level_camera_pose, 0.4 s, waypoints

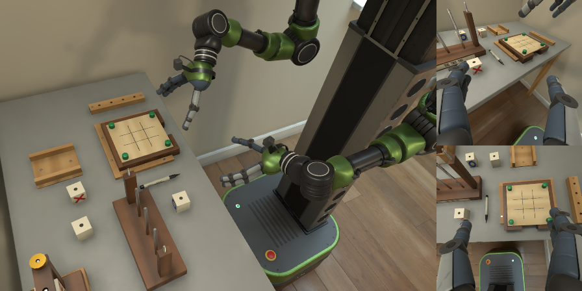R -47 644 686, -52 80 -31, -50 2 87, 126, tips 0 -75 145, 12 74 147, -12 74 147. L 119 710 568, -91 38 19, 21 0 98, 126, tips 0 75 145, 12 -74 147, -12 -74 147. Base. Camera 1619, 9 75 65, 99 -11 0
R488661421448580469450502587126t500500500i500500500m500500500 L530677392409538519521500598126t500500500i500500500m500500500 B500500500

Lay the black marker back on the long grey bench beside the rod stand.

R493657428439571464450500586126
